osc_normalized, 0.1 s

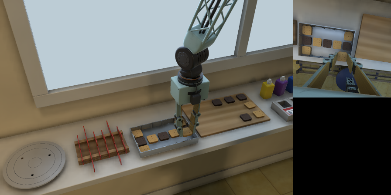R 618 226 73, 0 -2 -100, 0 -100 2, 41. Camera -145 655 873, 76 -26 -60, -33 -94 -1

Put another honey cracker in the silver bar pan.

[0.001, 0.004, -0.003, 0.000, 0.000, 0.000, 0.56]
